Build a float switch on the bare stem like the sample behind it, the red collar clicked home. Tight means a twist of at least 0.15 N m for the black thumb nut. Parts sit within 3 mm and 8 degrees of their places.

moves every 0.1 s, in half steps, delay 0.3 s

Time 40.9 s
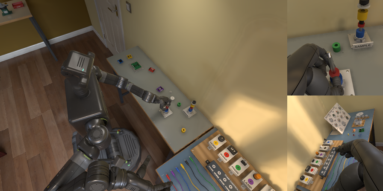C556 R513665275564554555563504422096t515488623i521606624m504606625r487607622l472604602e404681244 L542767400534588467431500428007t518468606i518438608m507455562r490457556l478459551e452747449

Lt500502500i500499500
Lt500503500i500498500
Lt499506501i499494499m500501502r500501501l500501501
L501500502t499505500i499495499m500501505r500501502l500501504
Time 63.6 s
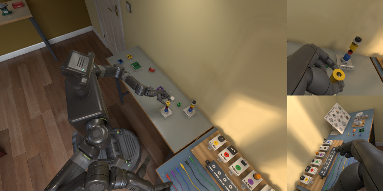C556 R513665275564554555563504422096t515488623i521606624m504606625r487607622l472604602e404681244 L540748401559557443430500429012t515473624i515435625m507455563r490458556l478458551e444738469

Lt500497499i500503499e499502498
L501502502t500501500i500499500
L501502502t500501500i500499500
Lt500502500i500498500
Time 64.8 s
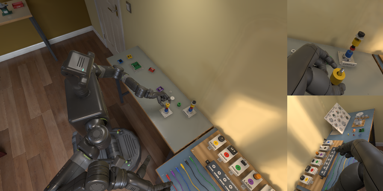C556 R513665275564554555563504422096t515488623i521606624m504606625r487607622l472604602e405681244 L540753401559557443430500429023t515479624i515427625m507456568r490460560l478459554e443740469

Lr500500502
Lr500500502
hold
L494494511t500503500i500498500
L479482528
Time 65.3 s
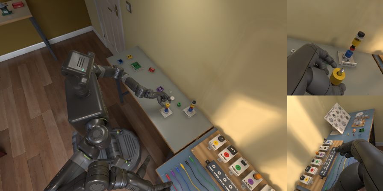C556 R513665275564554555563504422096t515488623i521606624m504606625r487607622l472604602e405681244 L540753401559557443430500429023t515480624i515426625m506457574r490460564l479461559e443740469

L472482554501496502500e469480540
L479492577501492504500r500500501e465474546
L496510592504486505500e467476541
L513526594505484507500
L526538589506484509500
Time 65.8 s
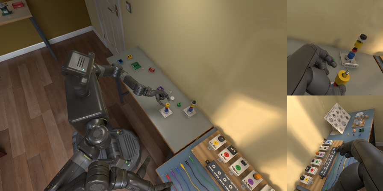C556 R513665275564554555563504422096t515488623i521606624m504606625r487607622l472604602e405681244 L537751406559557443431500428027t515482624i515424625m506456574r490460565l479461559e439738473

L535546583506482509500
L539552571506482509500
L542558557505484507500e516506485
L543556537504488505500e522510480
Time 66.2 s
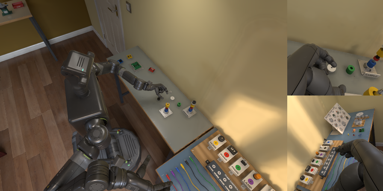C556 R512665275564554555563504422096t515488623i521606624m504606625r487607622l472604602e405681244 L538755424562562451438499421027t515483624i515424625m506456574r490460566l479461559e434734479

L536550516503492503500e523514476
L526536500
hold
hold
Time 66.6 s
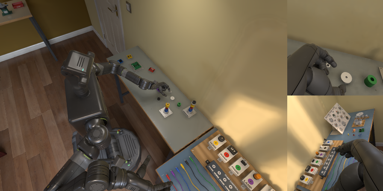C556 R513665275564554555563504422096t515488623i521606624m504606625r487607622l472604602e404681244 L546766436563566460447499415027t515483624i515424625m506456574r490460566l479461559e436735477

L501500502
hold
L504504500
L519518493
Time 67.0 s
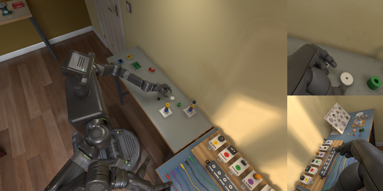C556 R512665275564554555563504422096t515488623i521606624m504606625r487607622l472604602e404681244 L549771436564567461448500414027t515483624i515424625m506456574r490460566l479461559e439737474

L532532483
L537536479
L530530484
L519516493
L506506500
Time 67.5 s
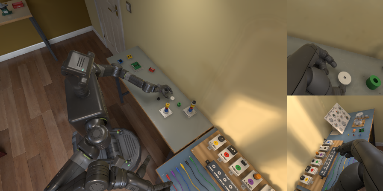C556 R512665275564554555563504422096t515488623i521606624m504606625r487607622l472604602e404681244 L552774434563567461448500415027t515483624i515424625m506456574r490460566l479461559e441739471

hold
Lt500497501i500503500
Lt500495501i500505500
Li500505500
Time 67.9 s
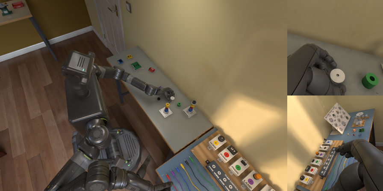C556 R513665275564554555563504422096t515488623i521606624m504606625r487607622l472604602e404681244 L556778432563567461448500415027t515483624i515424625m506456574r490460566l479461559e444740467

Lt500495500i500505500
Lt500494500i500505500
Li500505500
Lt500498500i500503500
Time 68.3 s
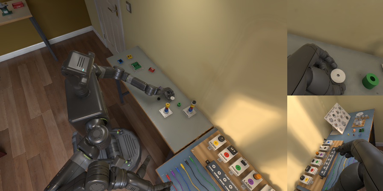C556 R513665275564554555563504422096t515488623i521606624m504606625r487607622l472604602e404681244 L556778432564567461448500414021t515479625i515428625m506456574r490460566l479461559e444740467

Lt500496499i500505499r500500499
Lt500491497i501509497m500500498r500500498l500499498
Lt501488497i502512497m500500497r500500497l501500497
Lt501488497m500500497r500500497l501500497
Lm500500497r500500497l501500498
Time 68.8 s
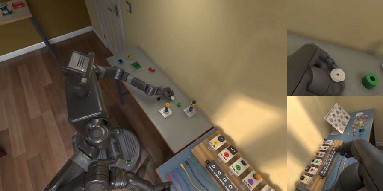C556 R513665275564554555563504422096t515488623i521606624m504606625r487607622l472604602e404681244 L556778432564567461448500414015t515475625i515432626m506456574r490460566l479461559e444740467

Li501511497m500500497r500500497l500500498
Lm500500497r500500497l500500498
hold
Lm500500497r500499497l500499498
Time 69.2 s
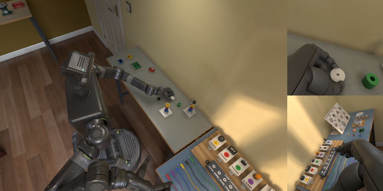C556 R513665275564554555563504422096t515488623i521606624m504606625r487607622l472604602e404681244 L556778432564567461448500414014t515474624i516432625m506456570r490460562l479461556e444740467

L501488502500502500500
L501468502m500500497l500499498e506484515
L494440496500504500500m500499498r499499498e505474524
L483420483500508500500e500470528
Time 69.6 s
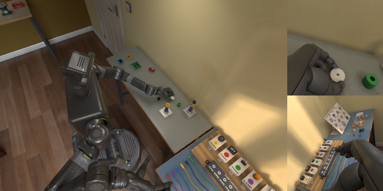C556 R513665275564554555563504422096t515488623i521606624m504606625r487607622l472604602e404681244 L556778432563567461448500415014t515474624i516433625m506456566r490460559l479460553e444740467

L469410469500512500500e497470529
L459410460500512500500m500499499r500498499l500499499e498472527
L452414454500512500500
L452414450500514500500
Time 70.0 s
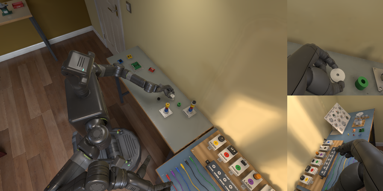C556 R513665275564554555563504422096t515488623i521606624m504606625r487607622l472604602e404681244 L554765429562567459445500417015t515474624i516433625m506455564r490459557l479459552e444736471

L456418449500514500500
L463416446498514501500e525474503
L481438441498512501500e535480490
L505476438500512500500e540494476
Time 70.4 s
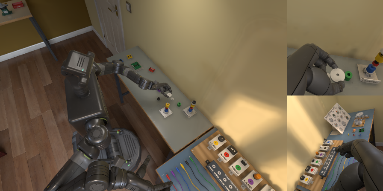C556 R512665275564554555563504422096t515488623i521606624m504606625r487607622l472604602e404681244 L544748419559567454438501422015t515474624i516433625m506454563r490457556l478458551e444732475

L513512439501510502500
L501524448
L490520465
hold
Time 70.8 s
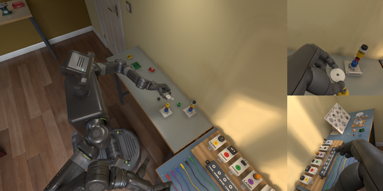C556 R512665275564554555563504422096t515488623i521606624m504606625r487607622l472604602e404681244 L541738409555567450432500426015t515474624i516433625m506454563r490457556l478458551e450728474

hold
hold
hold
L503506501
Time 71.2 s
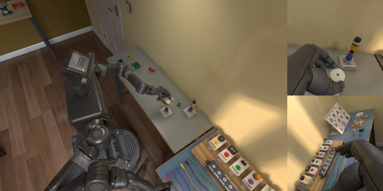C556 R513665275564554555563504422096t515488623i521606624m504606625r487607622l472604602e404681244 L540742401553567449431500428015t515474624i516433625m506454563r490457556l478458551e453732469

L503512501
L503516501
L501516504
L501514504
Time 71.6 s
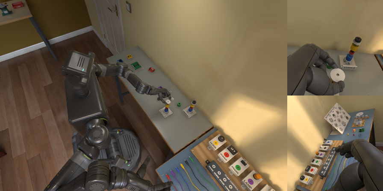C556 R513665275564554555563504422096t515488623i521606624m504606625r487607622l472604602e405681244 L540743401553567449431500428015t515474624i516433625m506454563r490457556l478458551e453732469

L501510504
hold
hold
L501500502
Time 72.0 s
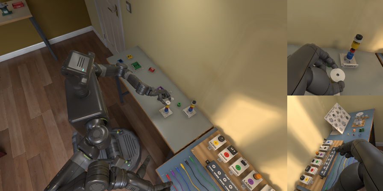C556 R513665275564554555563504422096t515488623i521606624m504606625r487607622l472604602e405681244 L540746401553567449431500428015t515474624i516433625m506454563r490457556l478458551e451733469

hold
Lt502488497
L501502502
L501506502
L501508504
L501508504
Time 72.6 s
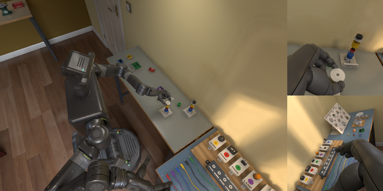C556 R513665275564554555563504422096t515488623i521606624m504606625r487607622l472604602e405681244 L540746401553567449431500428015t515474624i516433625m506454563r490457556l478458551e451734468

Lt500494499i500506499
Lt499500500i500501500
Lt500501500i500499500
Lt500501500i500498500
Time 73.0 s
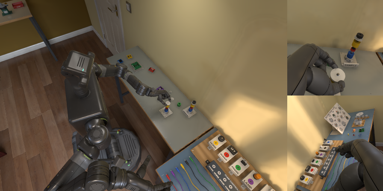C556 R513665275564554555563504422096t515488623i521606624m504606625r487607622l472604602e405681244 L540748401553567449431500428015t516474624i516432625m506454563r490457556l478458551e451734468

Lt500502500i500498500
Lt500503500i500498500
Lt500508500i500493500m500501504r500500503l500501503
L501500502i500494500m500502507r500501504
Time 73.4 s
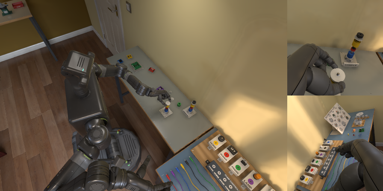C556 R513665275564554555563504422096t515488623i521606624m504606625r487607622l472604602e405681244 L540748401553567449431500428018t516476625i515430625m506454563r490457556l478458551e451734468

Lt499504500m500502507r500502507l501502506
Lm500500506
Lm500500504r500500503l500500503
Lm500500503r500500502l500500502
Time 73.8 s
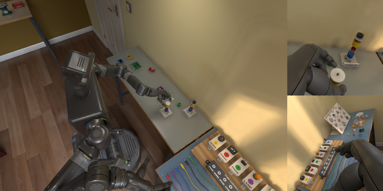C556 R513665275564554555563504422096t515488623i521606624m504606625r487607622l472604602e405681244 L540748401553567449431500428028t516483625i515424626m506456568r490458559l478459554e451734468

Lr500500502l500500502
Lm500500501
Lr500501501
hold
Lr500500501
L498498505
L486488519e488488520
L470474538e474480538
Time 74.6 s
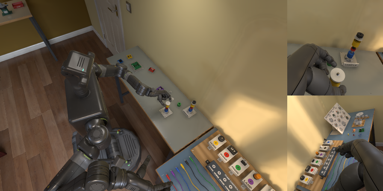C556 R513665275564554555563504422096t515488623i521606624m504606625r487607622l472604602e405681244 L540748401553567449431500428028t515483625i515423626m506457574r490460566l478461559e451734468

L455460554e461474554
L449454561e454470559
L454452559
L464460551
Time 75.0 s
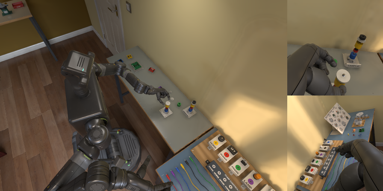C556 R513665275564554555563504422096t515488623i521606624m504606625r487607622l472604602e404681244 L536744405553567449431500428028t515483625i515423626m506457574r490460566l478461559e448732472

L480476531
hold
hold
hold
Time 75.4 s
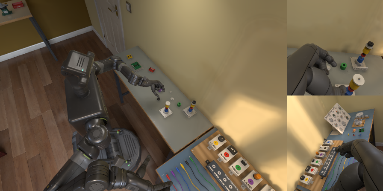C556 R512664275564554555563504422096t515488623i521606624m504606625r487607622l472604602e404681244 L527736415554567449431500428028t515483625i515423626m506457574r490460566l478461559e440726482

hold
Li500499500
Lt500503501i500495501m500500505
Lt500512501i503486501m499495522
Lt500521500i505481500m499476541
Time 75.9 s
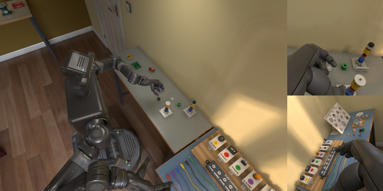C556 R513665275564554555563504422096t515488623i521606624m504606625r487607622l472604602e405681244 L527736416553567449431500428028t515483625i515423626m506457574r490460566l478461559e438726483

Lt500523498i506481499m500446543
Lt500517497i506485497m501446525
hold
Li502497499m501485500
